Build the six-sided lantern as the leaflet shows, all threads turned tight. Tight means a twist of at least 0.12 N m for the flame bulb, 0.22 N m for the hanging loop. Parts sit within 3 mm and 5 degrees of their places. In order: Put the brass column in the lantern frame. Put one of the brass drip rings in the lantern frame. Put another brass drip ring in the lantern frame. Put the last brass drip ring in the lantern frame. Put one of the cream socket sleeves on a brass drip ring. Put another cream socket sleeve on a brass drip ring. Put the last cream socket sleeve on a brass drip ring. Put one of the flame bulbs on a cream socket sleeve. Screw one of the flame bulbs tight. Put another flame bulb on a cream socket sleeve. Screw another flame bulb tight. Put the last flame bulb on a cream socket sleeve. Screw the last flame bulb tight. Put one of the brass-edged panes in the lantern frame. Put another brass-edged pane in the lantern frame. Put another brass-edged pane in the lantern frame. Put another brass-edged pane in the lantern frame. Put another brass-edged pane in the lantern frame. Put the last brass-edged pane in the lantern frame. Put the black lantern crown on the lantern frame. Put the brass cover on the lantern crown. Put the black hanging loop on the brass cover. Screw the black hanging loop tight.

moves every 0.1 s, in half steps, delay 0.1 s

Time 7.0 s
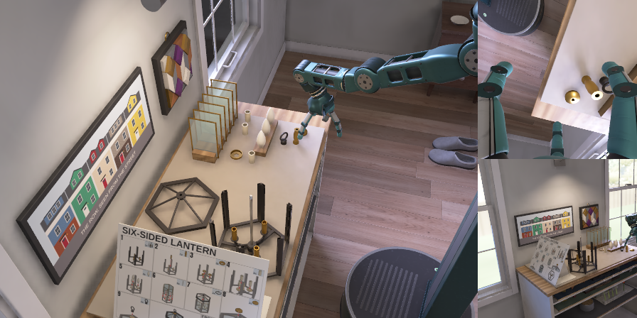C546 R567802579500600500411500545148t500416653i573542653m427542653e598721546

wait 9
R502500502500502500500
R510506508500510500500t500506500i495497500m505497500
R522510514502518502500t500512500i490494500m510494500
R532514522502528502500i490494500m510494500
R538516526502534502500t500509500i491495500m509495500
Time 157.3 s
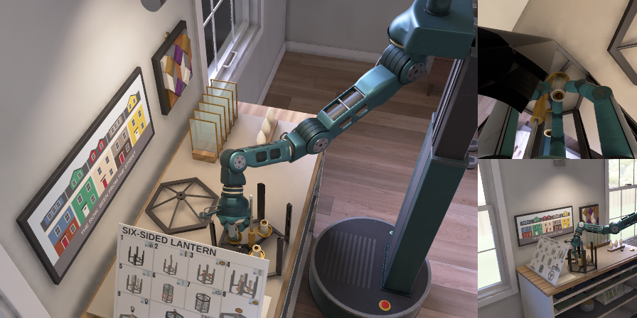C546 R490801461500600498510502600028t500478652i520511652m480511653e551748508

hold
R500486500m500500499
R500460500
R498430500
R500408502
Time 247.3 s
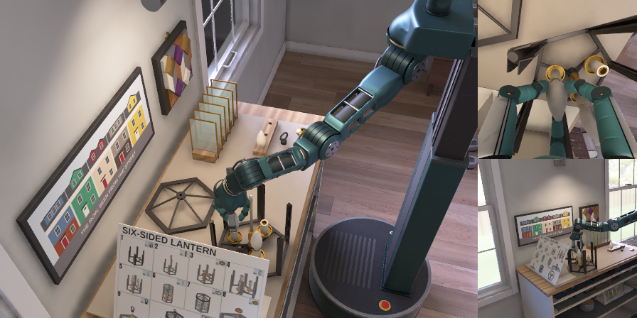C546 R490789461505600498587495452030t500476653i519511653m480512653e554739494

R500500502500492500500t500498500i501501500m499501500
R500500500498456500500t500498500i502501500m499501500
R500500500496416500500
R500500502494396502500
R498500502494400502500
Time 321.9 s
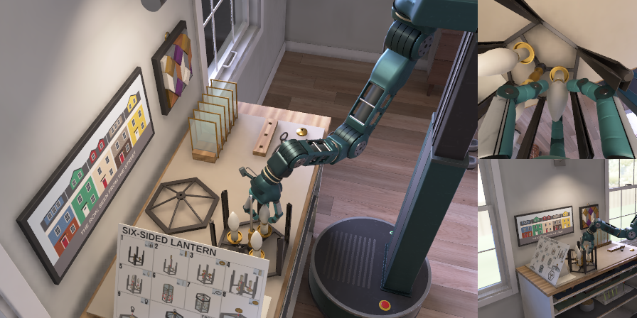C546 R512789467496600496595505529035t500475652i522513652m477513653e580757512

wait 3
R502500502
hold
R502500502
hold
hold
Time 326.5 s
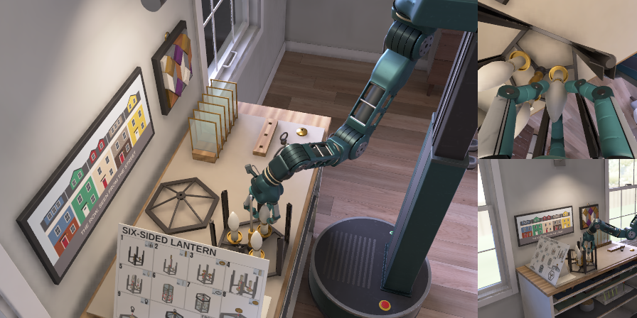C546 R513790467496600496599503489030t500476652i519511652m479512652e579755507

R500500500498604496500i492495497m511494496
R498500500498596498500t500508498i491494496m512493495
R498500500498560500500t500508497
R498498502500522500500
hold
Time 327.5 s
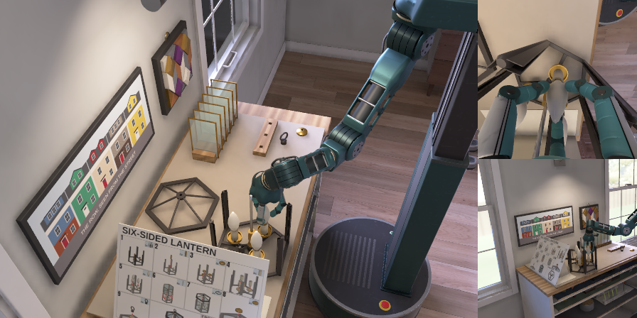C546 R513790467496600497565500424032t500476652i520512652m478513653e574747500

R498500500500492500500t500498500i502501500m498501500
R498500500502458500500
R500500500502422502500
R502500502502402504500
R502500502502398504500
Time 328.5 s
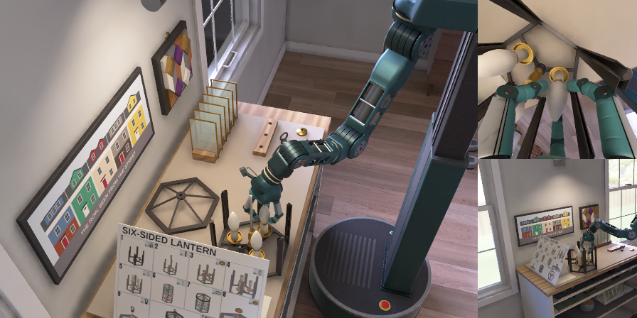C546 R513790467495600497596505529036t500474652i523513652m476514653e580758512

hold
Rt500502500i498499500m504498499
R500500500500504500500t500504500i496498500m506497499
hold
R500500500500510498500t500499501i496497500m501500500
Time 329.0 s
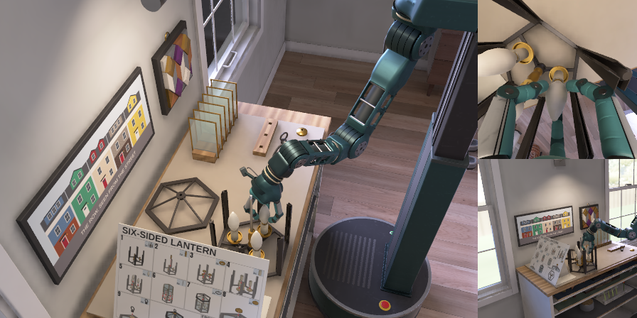C546 R513790467495600496596505527032t500476652i521512653m478512653e581758512

R500502500498542498500t500501500i498499499m503498499
R500502500496578498500t500505498i494497497m507496497
R500500500496596496500t500509497i491495496m512493495
R498500498498602496500t500509496i490494495m513492494
R498500500498602496500
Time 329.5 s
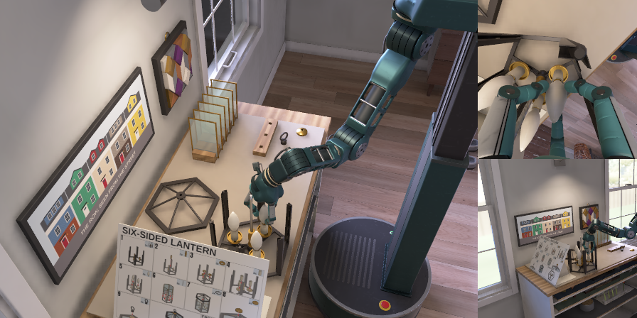C546 R513790467496600496592502461030t500477652i519511652m479512653e578753505

R498500500498596498500
R498498500498560498500
R498498502500522500500
hold
hold
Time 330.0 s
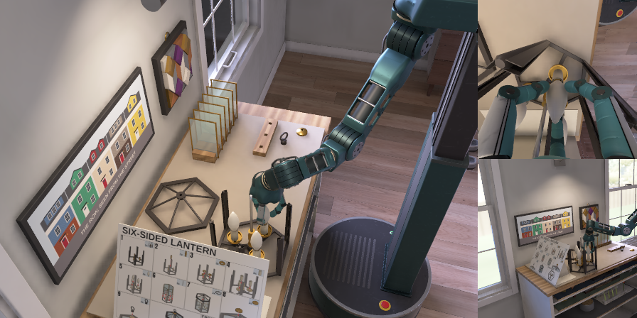C546 R513790467495600497565501424030t500477652i519511652m479512653e574747500

Rt500506498i493496497m509494496
R498498500498498498500t500502499i497499499m503498499
Rt500499500i501500500m499500500
R498500502500490500500t500499500i501501500m499501500
R498500500502456502500t500498500i501501500m499501500
R500500500502422502500
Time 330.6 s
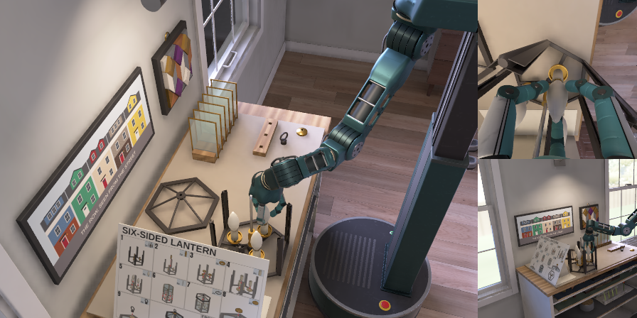C546 R513790467496600497570501429033t500476652i521512653m477513653e575749501

R502500502502404504500t500499500
R500500502502398504500t500501500
R500500502504396504500
R500500502504404504500i501501500m499501500
R500500500502440504500
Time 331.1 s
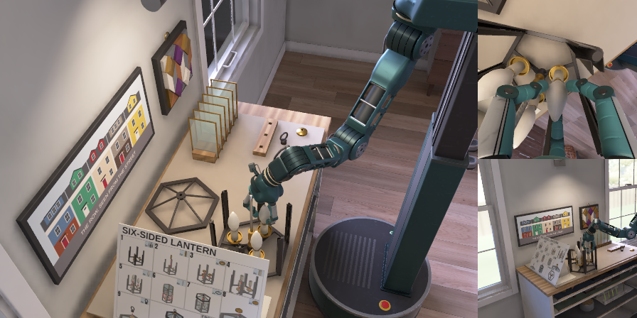C546 R513790467496600497599504511034t500475652i521512653m477513653e580757511

R500500500500478502500
R500500500
Rt500499500
Rt500501501i497498500m504498500
R500500500500502500500t500504501i495497500m506497500
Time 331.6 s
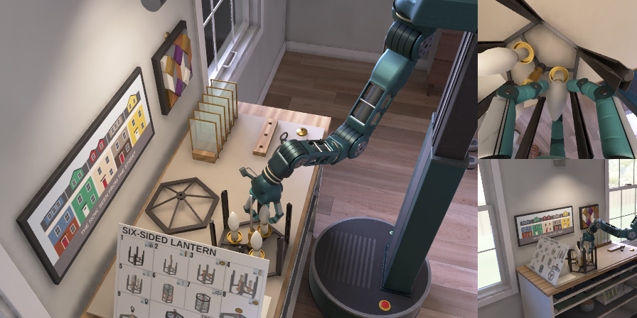C546 R513790467495600496596506529035t500475652i522513653m477514653e581758512

R500500500500504498500m506497499
Rt500501500i499499500m503498499
R500502500500510500500t500504498i494497497m507496497
R500502500498542498500t500507496i490494495m511494495
R500502500498576496500t500509496i488493494m513492494
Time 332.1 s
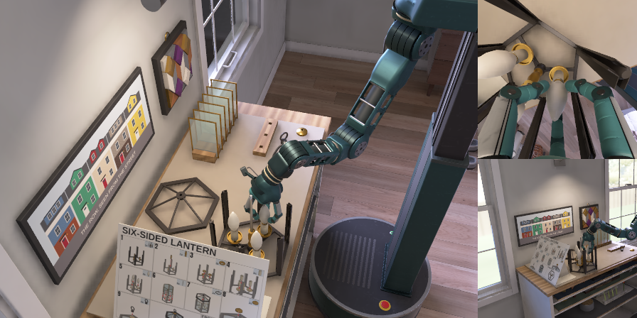C546 R513790467496600496599504514031t500477653i520511653m479512653e580757511

R500502500498596496500i489494495
R500500500498602498500
R500500500496602498500
R500500500496596496500
R498500500498560498500
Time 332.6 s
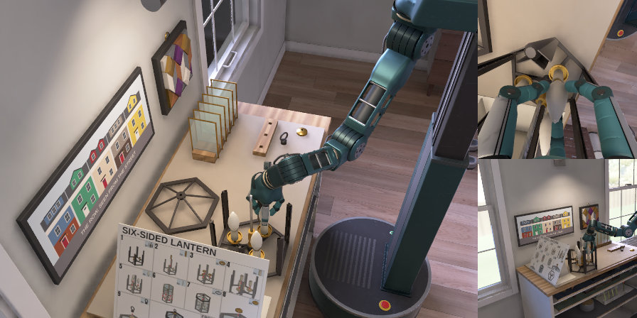C546 R513790467496600496572500431030t500477652i519511652m479512653e575748501

R498500500500522500500
hold
hold
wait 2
Rt500504499i494497498m506496498
R498500502500498500500t500499500i499500500m500500501
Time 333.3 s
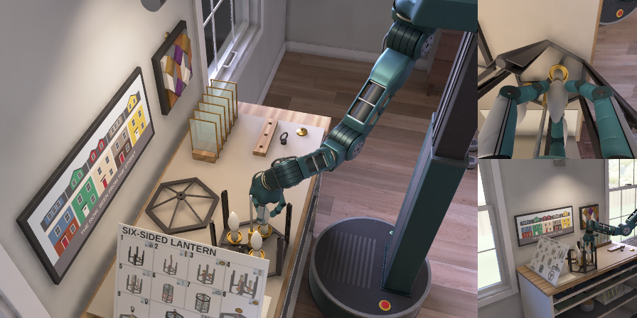C546 R513790467496600497565501424030t500477652i520511652m479512653e574747500

Ri501500500m499500500
R498500500500492500500t500498500i501501500m499501500
R500500500500458500500m499501499
R500500500502422502500
R502502502504402504500i500500499
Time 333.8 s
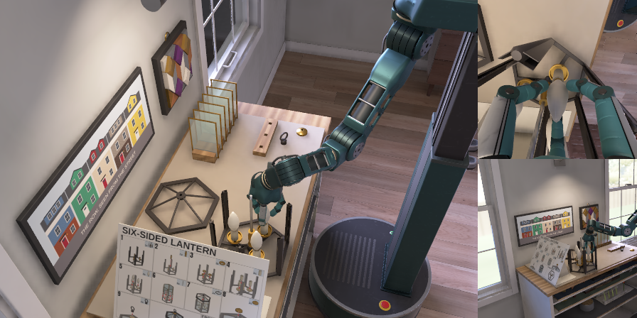C546 R513790467496600497585501448035t500475652i522513653m477513653e577751503

R502500502504398504500
R500500502504398504500
R498500500502406504500
R498500500500440502500
R500500502500478502500
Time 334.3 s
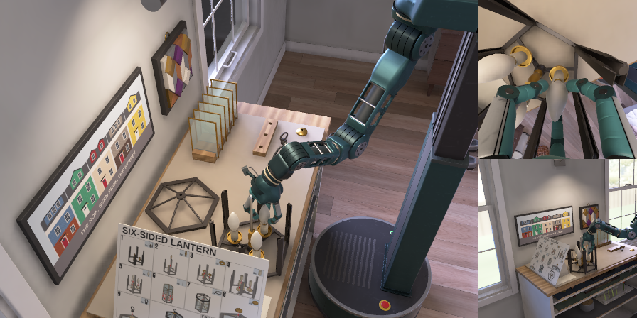C546 R513790467496600496596505527035t500475652i522513652m477513653e580757512

R502500500500496500500
hold
Ri501500500
Rt500503500i498499500m504498499
R500500502500502500500t500505500i496498500m506497499
Rt500502500
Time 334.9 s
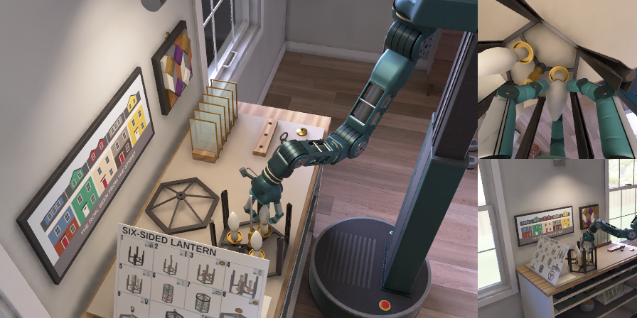C546 R513790467496600496596505528032t500476653i521512652m478513653e581758512

R500500502500504500500i499500500m502499499
R500500502500510500500t500504498i496498498m506497497
R500502500500542498500t500508496i492495496m510494495
R500502500498576496500t500510496i490494495m512493494
R500500500496596496500
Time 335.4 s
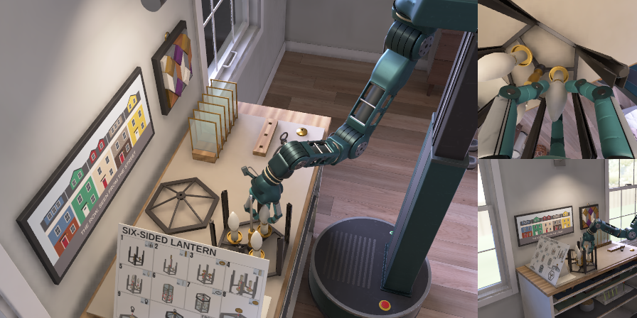C546 R513790467496600496600504507030t500477652i520511652m479512652e580756509

R500500500496602496500
R500500500498604496500
R500500500498596498500m512493495
R500498500498560498500
R498498500500522500500t500507498i493496497m510494496
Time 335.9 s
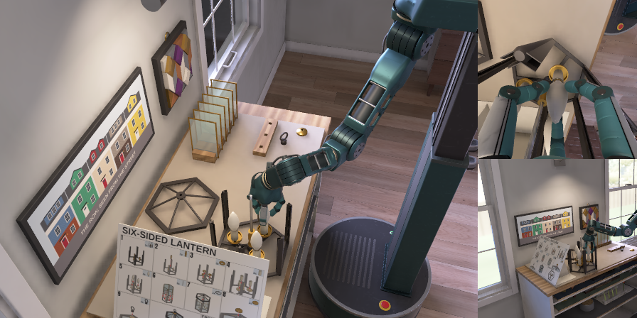C546 R513790467496600497566500425030t500477652i519511652m479512652e574747500

Rt500506498i494496497m509494496
hold
Rt500505498i494497498m507495497
R498500500498498498500t500502499i498499499m503498499
Rt500499500i501500500m499500500
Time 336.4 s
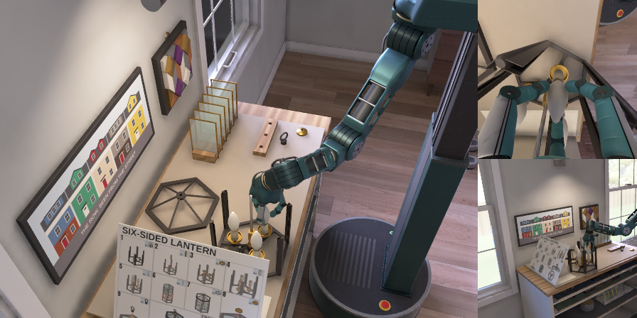C546 R513790467496600497565501424030t500477652i520512652m479512653e574747500

R500500502500498500500t500499500m499501500
R500500500500492500500t500498500i501501500m498501500
R500500500502458502500
R500500500502422502500
R502502502502404504500
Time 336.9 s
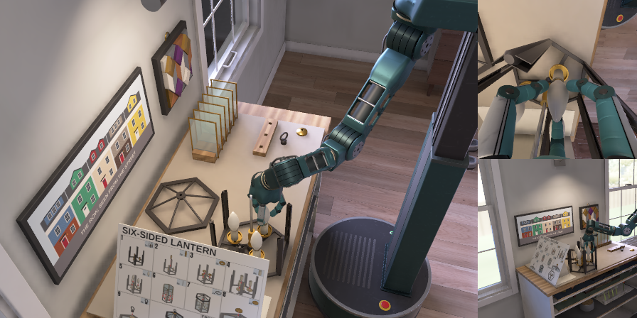C546 R513790467496600497585501448035t500475652i522513652m477514653e577751503

R502500502502398504500
R500500502504396504500
R498500500504404504500
R498500500502440504500
R500500502500478502500t500499500
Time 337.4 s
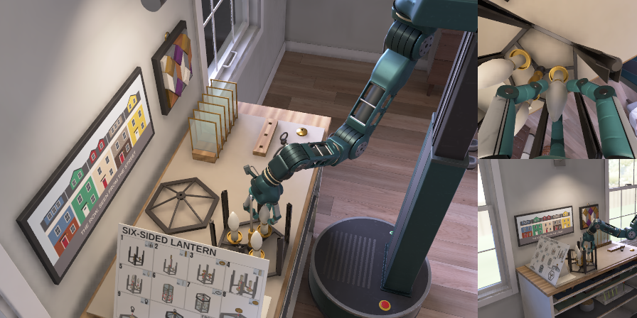C546 R513790467496600497597505525036t500474652i522513652m476514653e580757512

Ri501500500
hold
Rt500502500i498499500m503498499
Rt500504500i496498500m505497499
R500500500500502500500t500504500m505497500
R500500500500504500500t500502500i496498500m499500500
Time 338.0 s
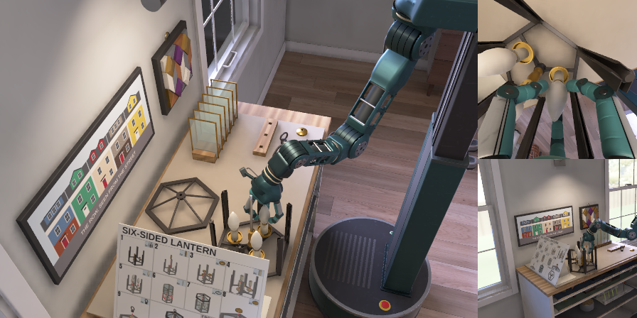C546 R513790467495600496596505529032t500476652i521512652m478513653e581758512

R500500500500510498500t500502499i497498498m503498498
R500502500498542498500t500505498i493496497m508495496
R500502500498578496500t500506497m509495496
R500500500498596496500
R500500500498600496500t500506498i492496497m509495497
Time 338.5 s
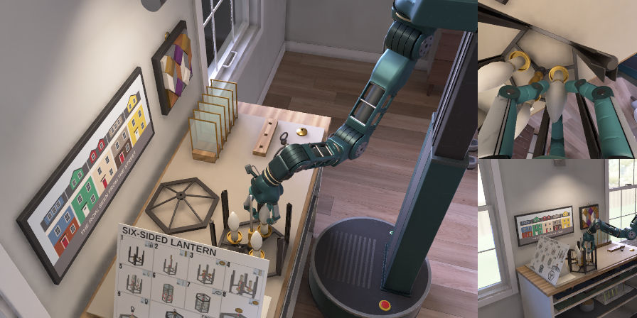C546 R513790467496600496599503488030t500477652i520511652m479512652e579754507

R500500500496602498500t500507498i491495496m510494496
R500500500496596498500t500508497i490495495m511493495
R498498500498560498500
R498498500500522498500t500506498i492496497m510494496
Rt500505498i493496497m509495496
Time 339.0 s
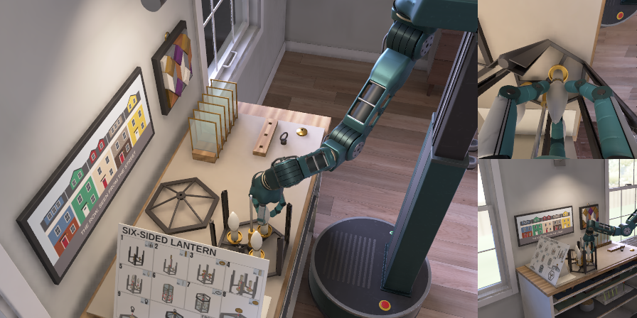C546 R513790467496600497565500424030t500477652i519511652m479512652e574747500

Rt500504499m508495497
Rt500503499i495497498m506496498
R498500500500498500500t500501499i498499499m502499499
Rt500499500i501500500m499500500
Rt500499500
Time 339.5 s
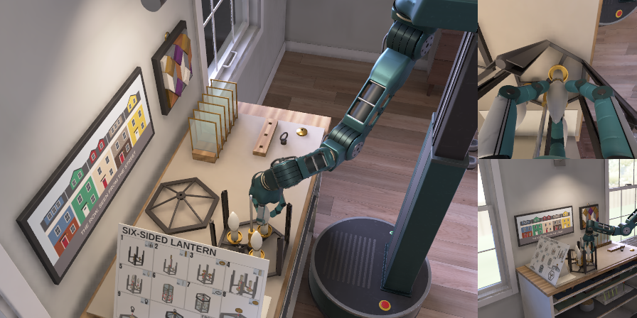C546 R513790467496600497566500425032t500476652i521512652m478513653e574747500

R500500500500492500500t500498500i501501500m499501500
R500500500500458502500
R500500500502422502500t500499500
R502500502504402504500
R502500502504398504500
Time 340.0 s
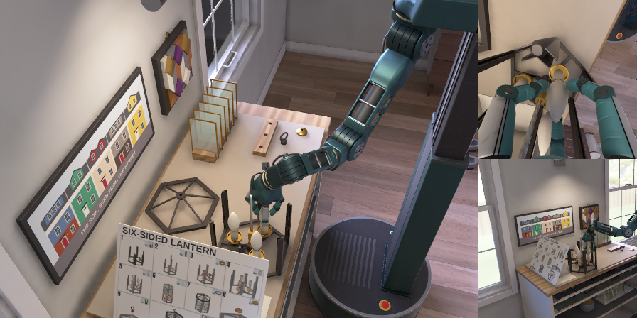C546 R513790467496600497593502464035t500474652i522513652m477513653e578753505

R500502502504396504500
R498500502502404504500i501500500
R498500502500440504500
Rt500499500
hold
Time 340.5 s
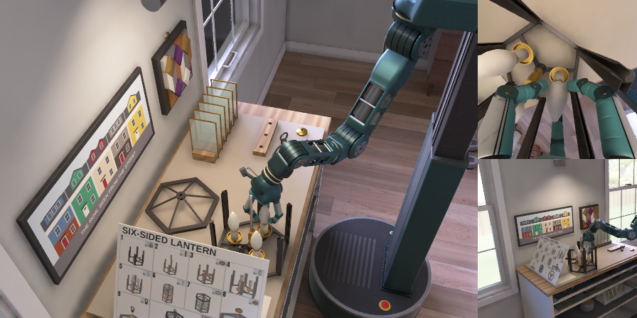C546 R513790467495600496596506529036t500474652i523513652m477513653e581758513

hold
Rt500504501i496497500m505497500
R500500500500502498500
R502500500500504498500t500504500
R500500502500510500500t500502499i498499499m503498499
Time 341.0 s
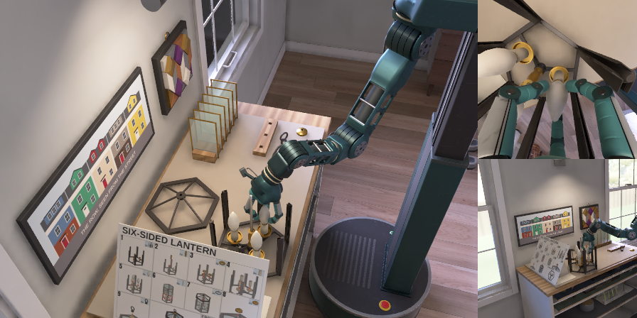C546 R513790467496600496596505526032t500476653i521512653m478512654e580758512

R500502502500542498500t500505498i494496497m507496497
R502502500498576496500t500508496i490494495m511493494
R500500500498596496500t500510496i489494495m513492494
R500500500498602496500t500509496
R500500500498602498500
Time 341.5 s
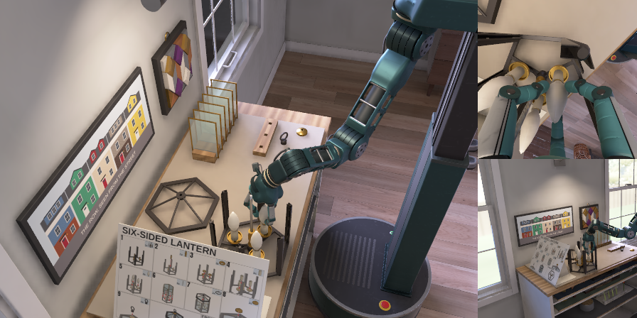C546 R513790467497600496592502461030t500477652i519511652m479512653e578753505

R500498500498596498500
R500498502498560498500
hold
R498498502500504500500t500505498i493496497m509495496
Rt500506498i492496497
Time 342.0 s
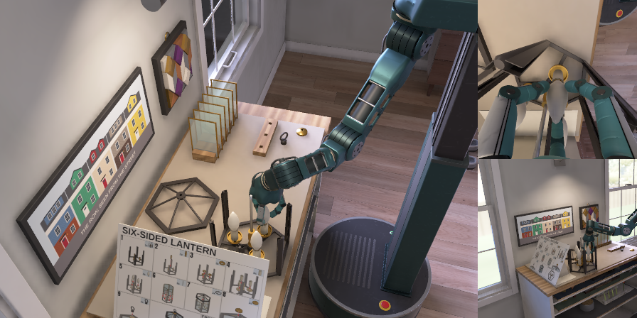C546 R513790467496600497565500424030t500477652i520511652m479512653e574747500

Ri491495496m511494495
Rt500505498i493496497m509495496
R500498500500498500500t500502499i497499499m503498499
R500498500498496500500t500499500i501500500m499500500
Rt500499500i501501500m499501500
R500500502500492500500t500498500i502501500m498501500
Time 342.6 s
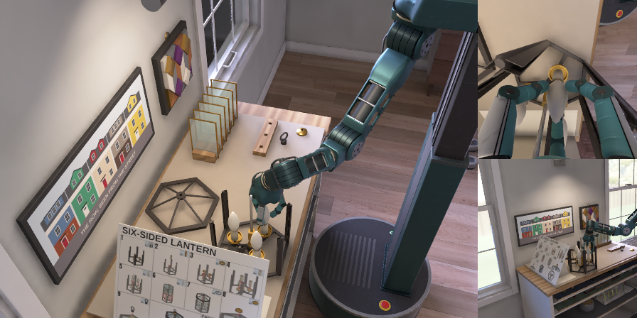C546 R513790467496600497566500425033t500476652i521512653m477513653e574747500

R500500500502458502500
R500500500502422502500t500499500
R500500502502404502500
R500500502504398504500
R500500502504396506500i501500500
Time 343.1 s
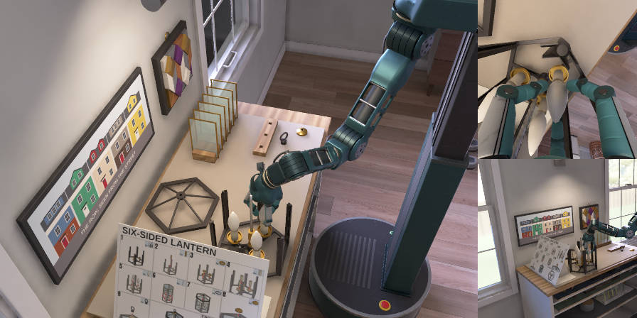C546 R513790467496600497598503483036t500474652i522513653m476514653e579755507

R500500500502404504500t500499500m500500499
R500500500500440502500
R500500502500478502500
hold
R500500500
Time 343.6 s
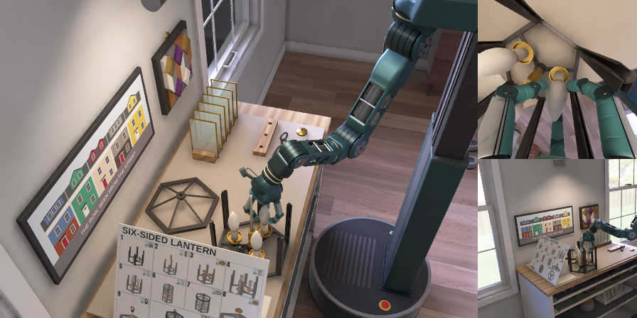C546 R513790467495600496596506529037t500473652i523513653m477514652e581758513

Rt500502500i497498500m502499500
R500500500500502500500t500504500i495497500m504498500
hold
R500500500500504500500t500504500i498499500m501499500
R500500500500510498500t500502499i496498498m503498498
R500502500500542498500t500505498i492495496m508496497
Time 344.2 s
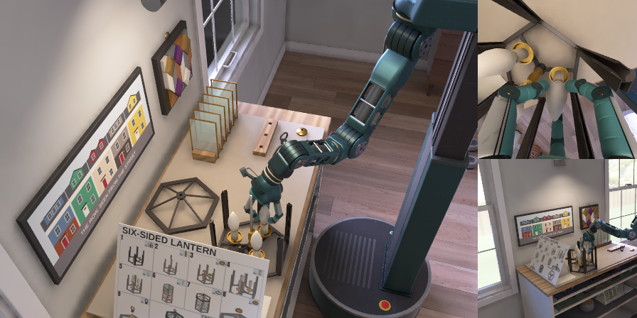C546 R513790467495600496596506526032t500476653i520512653m478513653e581758512

R500502500498576496500t500508497i488493494m512493495
R500500500496596496500t500508497
R500500500496602496500
R500500500498602496500
R500500500498596498500
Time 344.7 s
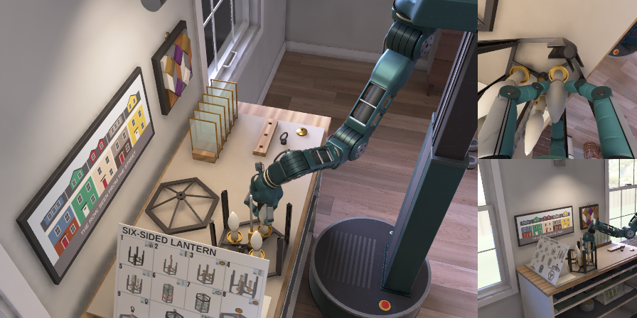C546 R513790467496600496588501452030t500477652i519511652m479512652e576751503

R498500500498560500500
R498500500500522500500
hold
hold
Rt500505498i492496496m508495496
